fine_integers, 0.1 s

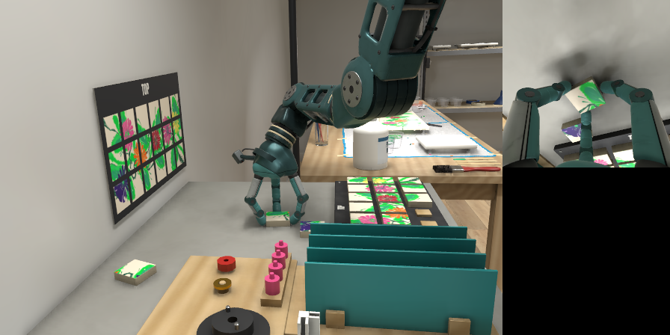R 335 -296 17, 0 0 -100, -77 -63 0, 55, tips 0 -36 153, 30 17 152, -33 19 153. Base. Camera 205 553 366, 20 -94 -27, -98 -19 -5
33463,-29590,1733,-28357,13454,51,5534,0,-3582,15267,2989,1726,15217,-3254,1879,15255,0,0,0

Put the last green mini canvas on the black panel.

33457,-29567,1746,-28358,13453,52,3491,0,-2182,14767,1389,826,14617,-1454,879,14555,-20,0,-4
